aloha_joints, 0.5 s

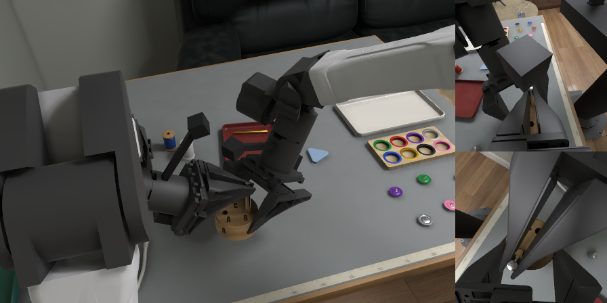R joints 33 56 62 54 59 106, 433 89 853, -17 49 -85, 94 33 0, 69. L joints 9 35 99 45 32 90, 422 75 920, -12 -84 -53, -99 15 -1, 7. Camera 20 235 1385, 71 -23 -67, -36 -93 -5
[0.153, 0.619, 1.724, 0.787, 0.560, 1.575, 0.09, 0.577, 0.974, 1.076, 0.943, 1.038, 1.849, 0.92]

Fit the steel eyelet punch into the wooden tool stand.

[0.153, 0.585, 1.693, 0.854, 0.561, 1.578, 0.00, 0.577, 0.974, 1.076, 0.943, 1.038, 1.849, 0.79]
